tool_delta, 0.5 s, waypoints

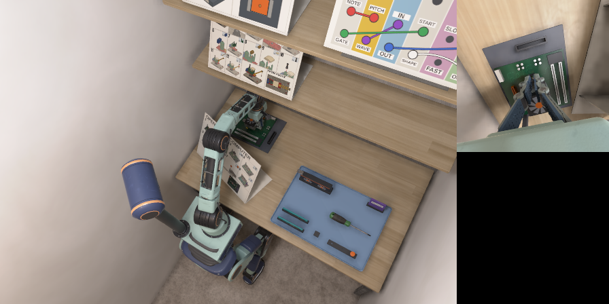R -164 1729 956, -2 100 -3, -54 -4 -84, 8. Base. Camera 1800, -18 89 42, 98 19 0

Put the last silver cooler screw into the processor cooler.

R500500503500500500492 B500500500
